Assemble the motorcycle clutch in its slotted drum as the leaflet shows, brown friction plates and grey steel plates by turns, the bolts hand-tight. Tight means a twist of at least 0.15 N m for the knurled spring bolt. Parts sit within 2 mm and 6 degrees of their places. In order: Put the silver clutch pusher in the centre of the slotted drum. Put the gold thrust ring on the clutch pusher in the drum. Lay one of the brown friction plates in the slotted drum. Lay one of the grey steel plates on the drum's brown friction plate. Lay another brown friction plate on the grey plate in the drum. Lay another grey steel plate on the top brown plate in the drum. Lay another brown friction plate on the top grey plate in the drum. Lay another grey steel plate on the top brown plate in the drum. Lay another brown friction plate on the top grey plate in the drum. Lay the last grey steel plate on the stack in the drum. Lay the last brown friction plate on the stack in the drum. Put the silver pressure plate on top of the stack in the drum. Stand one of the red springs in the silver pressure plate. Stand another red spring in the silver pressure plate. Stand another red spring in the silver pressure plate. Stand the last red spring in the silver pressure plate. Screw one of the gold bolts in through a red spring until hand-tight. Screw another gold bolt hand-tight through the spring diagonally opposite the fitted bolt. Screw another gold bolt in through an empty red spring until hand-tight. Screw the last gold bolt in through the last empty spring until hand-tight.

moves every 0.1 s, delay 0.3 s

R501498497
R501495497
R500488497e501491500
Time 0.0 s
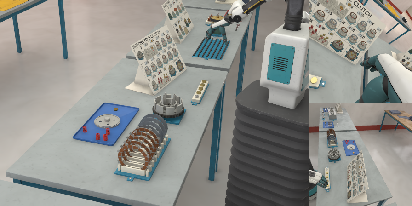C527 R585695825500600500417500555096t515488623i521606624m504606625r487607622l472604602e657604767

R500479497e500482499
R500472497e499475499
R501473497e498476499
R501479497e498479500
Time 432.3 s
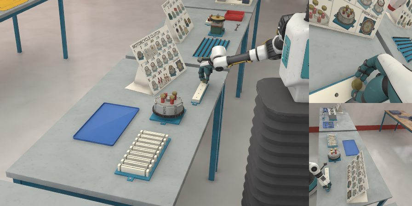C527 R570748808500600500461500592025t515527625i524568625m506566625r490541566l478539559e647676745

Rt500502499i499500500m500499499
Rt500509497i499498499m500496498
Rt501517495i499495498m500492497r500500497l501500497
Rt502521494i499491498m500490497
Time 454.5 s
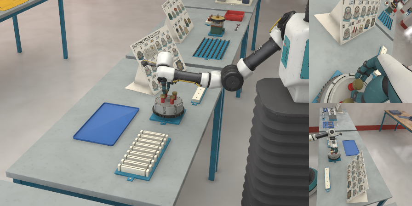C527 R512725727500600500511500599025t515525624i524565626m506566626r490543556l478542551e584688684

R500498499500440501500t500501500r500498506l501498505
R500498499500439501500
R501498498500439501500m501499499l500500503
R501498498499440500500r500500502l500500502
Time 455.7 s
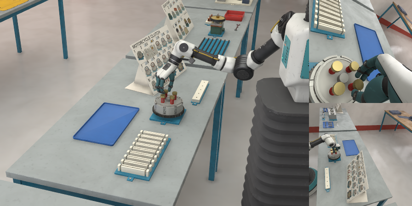C527 R512726727500600502426502433025t515527624i524567626m507567625r490540565l478540559e605690719

R502496499500466500500
R502496498500479500500
R502497498
hold
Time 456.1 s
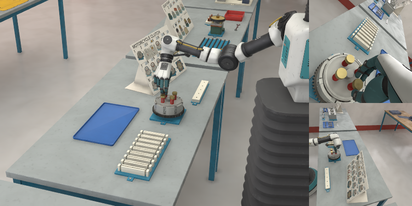C527 R512726727500600500480500402025t515527624i524567626m506567625r490540566l479539560e586677717

hold
R502498499500501500500i500497500m500498501
R502498498500502500500i500494500m500496501
R502498499500505500500i500494500m500495500
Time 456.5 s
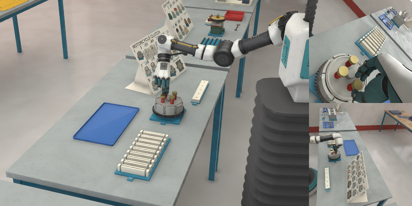C527 R512725727500600500492500400025t515526624i524567626m506567625r490540566l479539560e580671715

R501498499500508500500i500494500m500494500
R501498499500516500500i500494500m500494500
R501498499501526500500t500505499i500497499m500498499
R501498500501539500500t501514497i499495498m499496497r500500498l500500498
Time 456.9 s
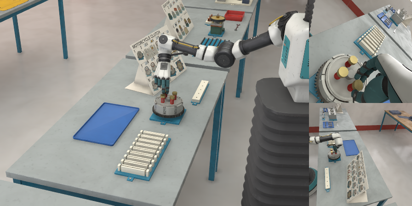C527 R512725727500600500488500401021t515526625i524562626m507563626r490540566l479539560e581673715

R501498500500548500500t502521494i498492496m499492495r500500497
R501498499500554501500t503522493i498490496m499490495l501500497
R500498498500556501500i498487496m500488495r500500497
R500498498500558501500r500500497l501501497
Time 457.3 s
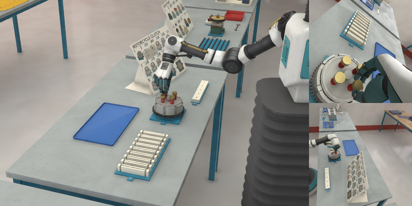C527 R512725727501600501450501413018t515528624i524560626m506562626r490540565l479539559e592681718

R500498498500558501500
R501498498500559501500m499488495r500500497l500500498
R501498499500560500500r500500497l500500498
R501498499500560500500
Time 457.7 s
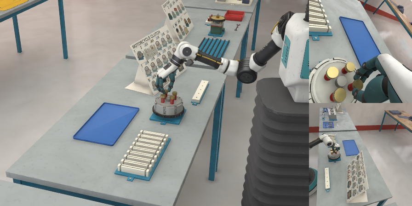C527 R512725727500600500404500472016t514529624i525559626m507562625r490540561l479540555e608693717

R501498499501560499500r500501498l500501498
R501498499501560499500
R501498499501561499500
R502498498501561499500t504520494i497488495r499501499l500501499
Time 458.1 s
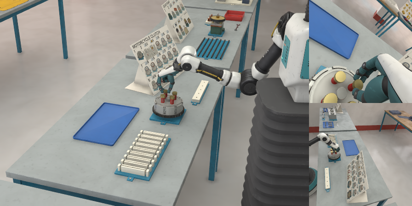C527 R512725727499600499413500549016t514530624i525559626m506562626r490540558l479540553e609701700

R502498498501561499500
R502498498500560499500
R502498498500560499500r500501499
R502498498500555499500
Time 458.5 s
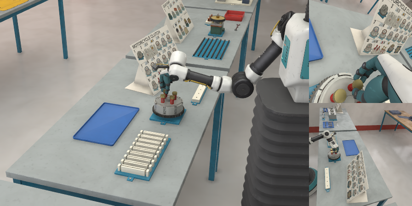C527 R512725728499600500476500597016t515529624i525559626m506562626r490541557l478541552e597697686

R502498497500547499500
R502498498499541499500
R502498498499529499500
R502497497499515499500
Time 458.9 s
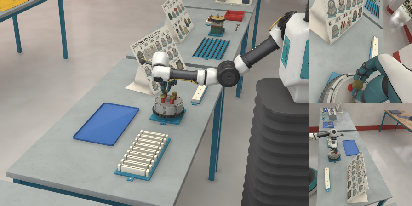C527 R512725728499600501550500587016t515529624i525559626m506561625r490542556l478542551e580683684

hold
hold
R502498498500498500500t502519494m499490495r500501500
R502498498500495500500t501508498i498495498m500495498
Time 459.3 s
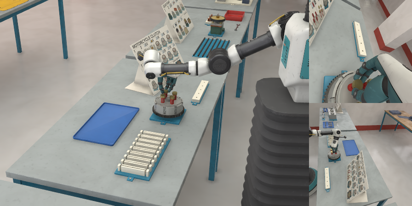C527 R512725728500600500576500565016t516529624i525559626m506561625r490542556l478542551e570669686

R501498498500488500500t500499500i500501500m500501500r500499500
R501498498500478500500t500497500i500503500m500503500r500499500
R501498498500464500500t499496500i500504500m500505500
R501498498500454500500t499496500
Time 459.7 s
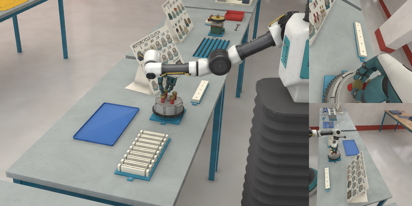C527 R512725728500600500573500568017t517529624i525560626m506561625r490543556l478542551e570670686

R500498499500447500500t499499500
R501499499501442500500
R501499499501440500500t500501500
R501498499500439500500t500501500i500503500m500501500r500500503l500499501
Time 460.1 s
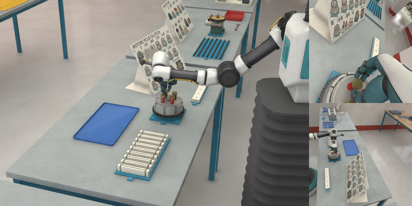C527 R512725727500600499531501595026t516525624i525565626m506566626r490542556l478542551e580684684

R501498499500439501500i499503500r500499504l501497503
R501498499500439501500t499501500l500498505
R501498498500439501500i499500500r500499506l500499503
R500498499500439500500l500500502
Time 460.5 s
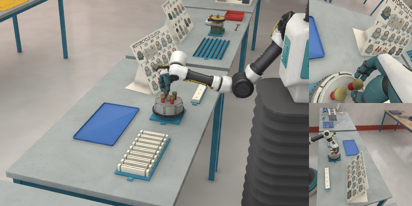C527 R512725727501600500452501588026t516526624i525566626m506567626r490541558l478541552e597697686

R501498499499440500500r500500504l501500502
R501498499499440500500r500500502
R501498498499441500500r500500502
R501498499499442500500l500500502
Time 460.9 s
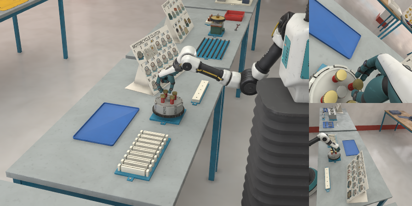C527 R512725727501600501403500525026t515526624i524567626m506568626r490540564l478539556e609701701

R501497499498443500500
R501497500498443500500
R501497499499446499500l500500501
R501497499499452499500
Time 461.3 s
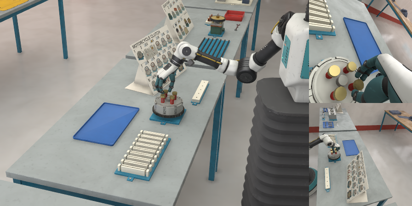C527 R512726727500600502414501449026t515526624i524567626m506568626r490540566l479539558e608693717

R501497499499458499500
R502497499499465500500
R503497498500477500500
hold
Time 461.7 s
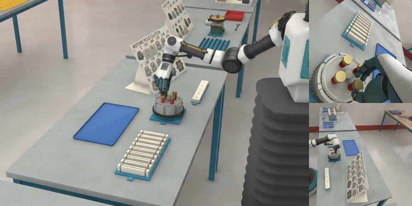C527 R512726727500600501466501406026t515526624i524567626m506567626r490540566l479539559e591681718

hold
hold
Rt500501500i500498500m500499500
R501498498500501500500t500505500i500494500m500495500
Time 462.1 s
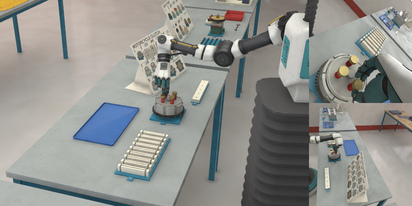C527 R512725727500600500493500400025t515526624i524567626m506566625r490540566l479539560e580671715

R500498498500502500500i500494500
R500498498500505500500t500501500i500493500m500495500
R501498498500508500500t500499500i500493500m500495500
R501498498500516500500t500509497i499495498m500497498r500500499l500500499
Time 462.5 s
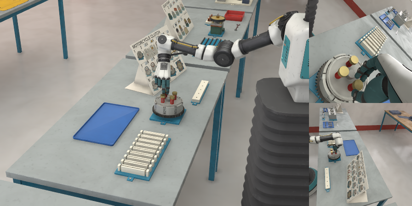C527 R513725727500600500492500400021t515527625i524563626m506564625r490540566l479539560e580671715

R501498499500526500500t501519495i498494497m500495497r500500497l501500497
R501499500500539500500t503526492i498492496m500492496
R501498499500548501500i498491496r500500497
R501498498500554501500i498489496m499490496r500500497l501500497
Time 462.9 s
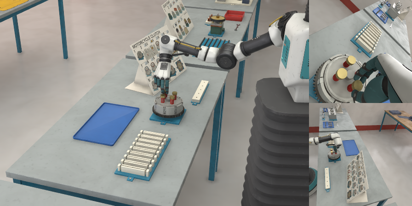C527 R512725727500600500476501403018t514527625i524559626m506561625r490540566l479539559e584675716

R500498497500556501500t503522493r500500497
R500498498500557501500t504522493r500500497
R499498498500559501500r500500497l500500498
R499498498500560500500
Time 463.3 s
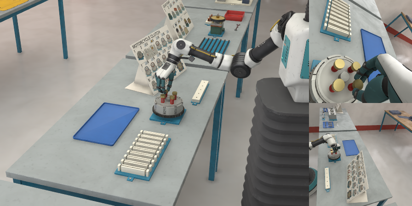C527 R512725727501600500422501437017t514530624i524561625m506562625r490540562l479539555e601688720

R500498498501560500500
R500498499501560500500r499501498l500501499
R500498499501560500500
R500498499501561500500
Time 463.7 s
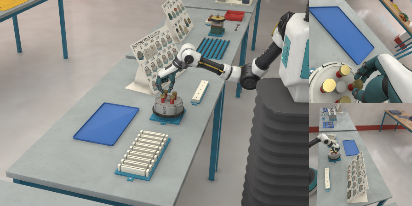C527 R512725727500600499401500511016t514530624i524561625m506562625r491540559l479539553e611698710

R500498499501561499500i498488496r500501499l500501499
R501498499501560499500
R501498498501560499500
R501498498501560499500r500501499l500501499
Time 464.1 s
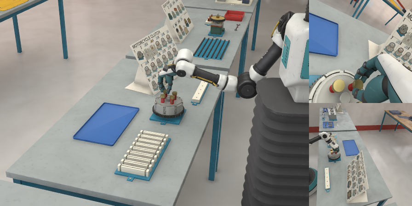C527 R512725727499600499440500580016t515530624i524561626m506562625r490540558l479540552e604700691

R501498498500560499500
R502498498500555499500
R502498498500547498500r500502499
R501498498500541498500
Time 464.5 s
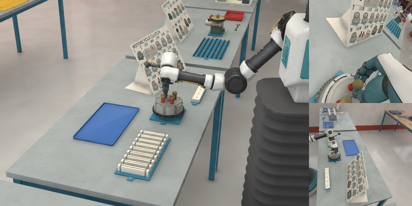C527 R512726728499600500516500599016t515530624i524561626m506562625r490542557l478541551e588691684

R502498498500530499500
R502498498500515500500
hold
hold
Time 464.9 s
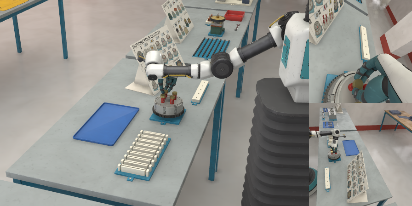C527 R512726728500600501571500571016t515530624i524561626m506562625r490543556l478542551e572674685

Rt503520494
R502498498500499500500t501510497i499494498m500495498
R501498498500496500500t499500500i500501500m500501500
R501498498500488500500t500498500i500502500m500503500
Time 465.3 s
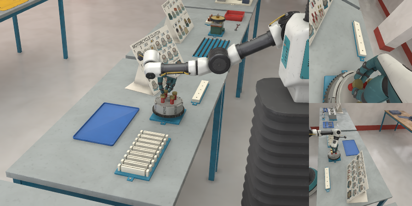C527 R512726728500600501576500565016t516530624i524561626m506562625r490543556l478542551e569669686

R501498498500478500500t499496500i500504500m500504500
R501498498500466500500m500503500
R501498499500456500500
R501498499500449500500
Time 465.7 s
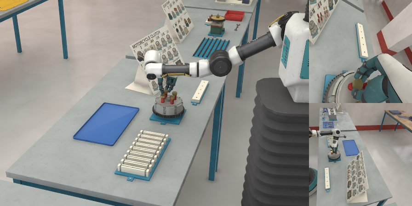C527 R512726727500600500569500573020t516529625i524564626m506564625r490543556l478542551e571671686

R501498499501444500500i500502500r500499501l500500501
R501499499501440500500r500498504l500498504
R501499499501439500500t500501500r500499503l501497504
R501498499500439500500i499500500m501500500r500498506l500499504
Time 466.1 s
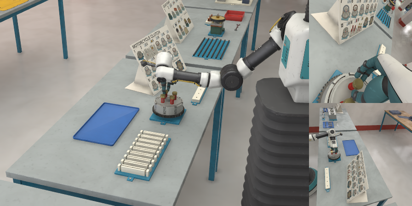C527 R512725727500600499515501599026t515526624i524566626m506567626r490543556l478542551e584687684

R500498499500439500500r500499504l500500502
R500498499500439501500r500500504l500500502
R500498498499439501500r500500503
R501498498499440500500l501500502
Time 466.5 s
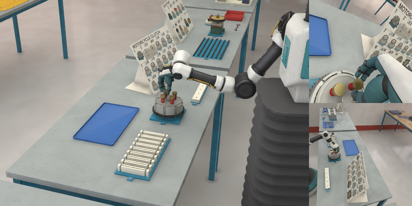C527 R512726727501600500437500578026t515526624i524568626m506567626r490541561l478540555e601699688

R501497498499440500500
R501498499499442500500r500500502l500500502
R501497499499442500500l500500502
R501497499498442500500
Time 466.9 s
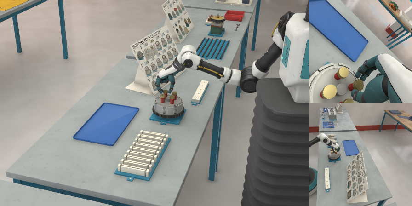C527 R512726727501600501400501507025t515527624i523567626m507567626r490541565l479540557e610700705

R501497500498443500500
R501497500499446499500
R501497499499452499500r500499500l500499500
R500497498499457499500
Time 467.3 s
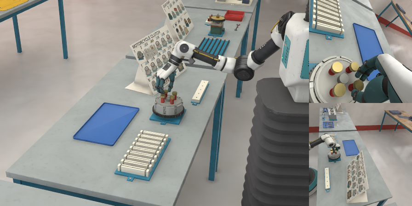C527 R512726727500600502424501435026t515526624i523567626m507567626r490541566l478540559e605691718

R501497499499464500500
R503497498499476500500m500501500
R503498498500489500500m500502500
R503498498
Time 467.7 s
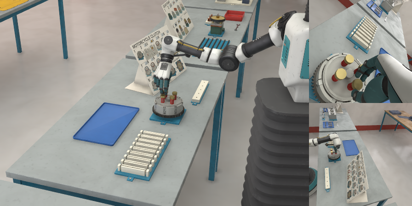C527 R512726727500600501477501403025t515526625i523567626m506566625r490540566l478539559e587678717

Rm500503501
hold
Rm500503501
Rt500506500i500493500m500496501
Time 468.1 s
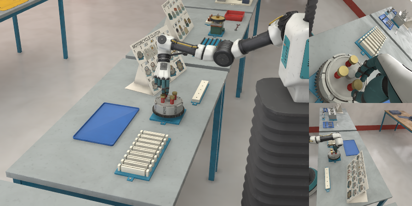C527 R512725727499600500492500400025t515526625i523567626m506566625r490540566l478539559e580671715

R501498498500502500500
R501498498500504500500t500501500i500493499m500495500
R501498498500506500500i500493499m500494499
R501498498501512500500i500498499m500494499
R501498499501520500500t501507498i500498499m500498499
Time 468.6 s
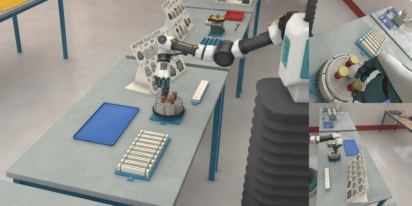C527 R512725727500600500491500400021t515527625i523563626m506564626r490540566l478539559e581672715

R501499500500532500500t502516496i499495498m500496498r500501498l501501499
R501499500500544500500t503524493i498492497m500493496r500500497l501501497
R501498499500551501500t503525492i498489496m500490495
R501498498500555501500t503523493r500500497
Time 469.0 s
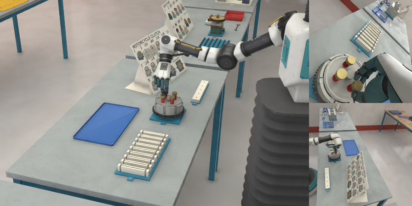C527 R512725727500600501476501403019t514525625i524560625m506560626r490540566l478539559e586677716

R501498497500556501500m499489495r500500497l500500498
R500498497500558501500l500500498
R500498498500559501500t505522493r500500497l500501498
R500498498500560501500
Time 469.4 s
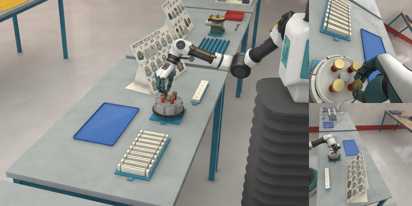C527 R512726727501600501422501437017t513529624i524560625m507561625r491540563l479540556e603689719

R500498498501560500500t506522493r500500497l500501498
R500498498501560500500
R500498498501560499500
R500498498501560499500t506522493r499501498l500501498
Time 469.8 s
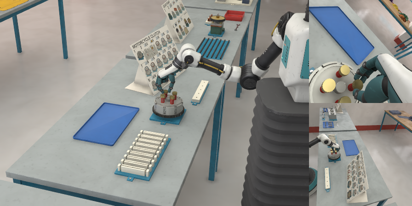C527 R512726727500600499401500511016t513529624i524560625m506561625r491540560l479540554e611699707

R501498498501560499500
R501498498501560499500
R501498498501560499500t506522493i497488496r500502499
R500498497501560499500
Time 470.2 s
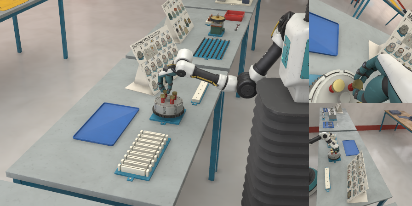C527 R512726728500600499439501579016t513529624i524560625m506561625r490540558l478541552e602700690

R501498497501557499500
R501498497500551499500
R500498498500543500500
R501498498500536500500
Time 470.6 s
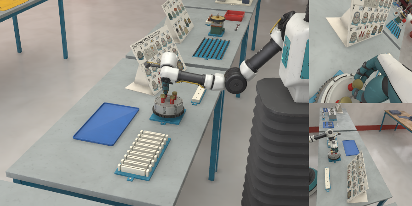C527 R512726728499600500515500599016t514530624i524561626m506561625r490542556l478542551e586689684

R501498498500523499500
hold
hold
R501498498499500500500
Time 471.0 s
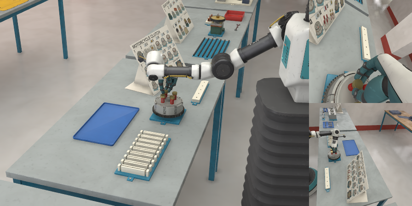C527 R512726728499600501570500572016t515530624i523561626m506561625r490542556l478542551e572673686

hold
hold
Rt503520493
R500498498500498500500t501510497i499494498m500495498
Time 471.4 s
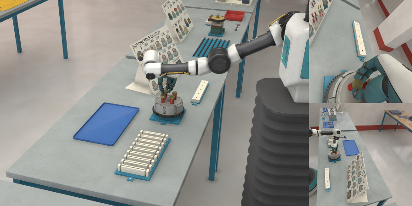C527 R512726728500600501576500565016t515530624i523561626m506561625r490542556l478542551e569668686

R500498498500495500500t500499500i500501500m500501500
R500498498500488500500t500498500i500502500m500502500
R501498498500478500500t500496500i500504500m500504500
R501498498500466500500t500496500
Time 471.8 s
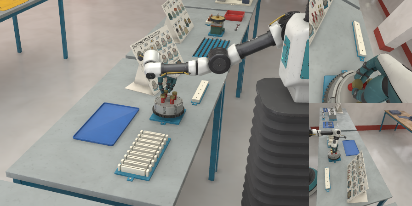C527 R512726728500600500575500566017t516530624i523561626m506561625r490542556l478542551e569669686

R501498498500456500500t500498500
R501499499500448500500
R501499499500443500500
R501498499501440500500
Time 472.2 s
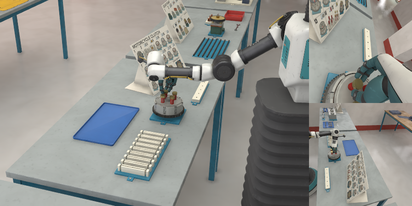C527 R512726727500600500555500584025t516526624i524566626m506566626r490542556l478542551e576679684

R501497499501440500500
R501498499500440500500i500502500m500501500r500499502l500499501
R500498499500439500500t500501500i500501500r500499504l500498504
R500498498500439501500l501497504
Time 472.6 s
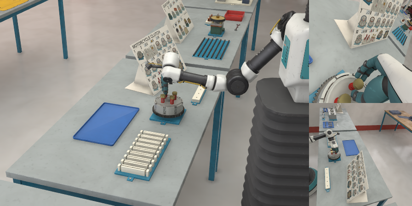C527 R512726727500600500484500599026t516525624i524566626m506566626r490542556l478542551e593695684

R501498498500439501500r500499506l501499505
R501498498499440500500
R501498498499441500500t499500500r500499505l500500503
R501498499499441500500r500500502
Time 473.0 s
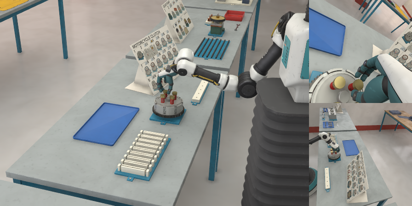C527 R512726727501600501417500556026t516526624i524567626m506567626r490541559l478540554e606701695

R501498499499442500500m501500500r500500502l500500502
R501497500498442499500
R501497499498442499500
R501497500498445500500
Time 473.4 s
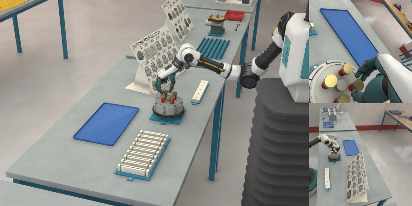C527 R512726727500600502402501479026t515526624i524567626m506567626r490540565l479539558e610696713

R501497499499451500500
R501497499499457500500
R502497498500464499500
R503498497500478499500
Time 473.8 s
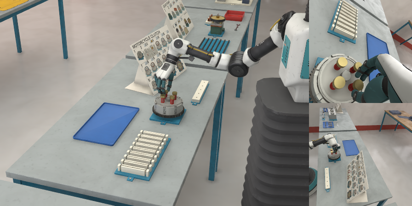C527 R512726727500600501445501417026t515526624i524567626m507567626r490540566l478539559e596685719

R503498497500491499500m500502500
hold
Rt500501500m500504501
Rt500503500i500496500m500501501
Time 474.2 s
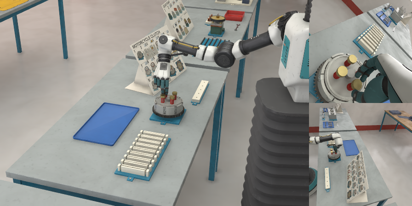C527 R512726727499600500489500401025t515526624i524567626m506565625r490540566l478539559e581672715

R502499498t500506500i500493500m500497501
R503499498500502500500t500501500
R503499499500504500500i500493499m500496500
R502499499501506500500i500493500m500495500
